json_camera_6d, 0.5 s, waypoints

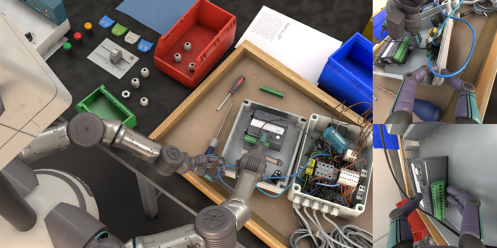R 215 52 1386, 29 -33 90, -21 89 40, 35, tips 0 -24 96, 8 23 97, -8 23 97. L 99 121 1351, 85 16 50, -16 99 -3, 10, tips 0 14 95, 8 -1 93, -8 -15 98. Camera 1334, 1 -46 -89
{"right": {"position": [0.215, 0.052, 1.386], "rotation": [0.933, 0.303, -0.194, -0.208, 0.894, 0.398], "gripper": 0.035, "thumb": [0.000, -0.024, 0.096], "index": [0.008, 0.023, 0.097], "middle": [-0.008, 0.023, 0.097]}, "left": {"position": [0.099, 0.121, 1.351], "rotation": [0.494, 0.051, -0.868, -0.162, 0.986, -0.034], "gripper": 0.010, "thumb": [0.000, 0.014, 0.095], "index": [0.008, -0.001, 0.093], "middle": [-0.008, -0.015, 0.098]}}

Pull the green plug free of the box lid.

{"right": {"position": [0.215, 0.051, 1.390], "rotation": [0.933, 0.304, -0.194, -0.209, 0.893, 0.399], "gripper": 0.005, "thumb": [0.000, -0.005, 0.091], "index": [0.008, 0.005, 0.093], "middle": [-0.008, 0.005, 0.093]}, "left": {"position": [0.099, 0.120, 1.351], "rotation": [0.495, 0.051, -0.868, -0.158, 0.987, -0.032], "gripper": 0.000, "thumb": [0.000, -0.004, 0.087], "index": [0.008, 0.004, 0.090], "middle": [-0.008, 0.004, 0.090]}}
